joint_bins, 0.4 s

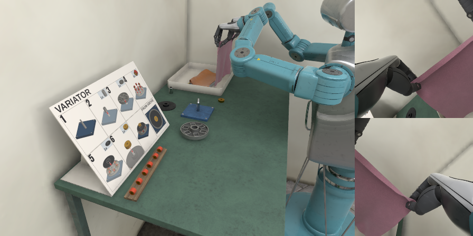R joints 89 26 -33 88 40 -80 20, 720 -182 256, 40 10 -91, 89 22 41, 0, tips 16 33 124, 18 46 124, 5 45 125. L joints 106 2 -63 81 21 -105 67, 671 14 257, 40 10 -91, -88 -22 -41, 0, tips 14 -36 124, 18 -48 125, 4 -44 124. Torso joints 160. Base. Camera -22 1084 565, 58 -64 -50, -74 -67 0

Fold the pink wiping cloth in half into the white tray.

124 125 127 120 125 141 124 0 128 128 128 128 128 128 128 128 128 123 130 125 123 124 137 128 1 128 128 128 128 128 128 128 128 128 128 128 128 128
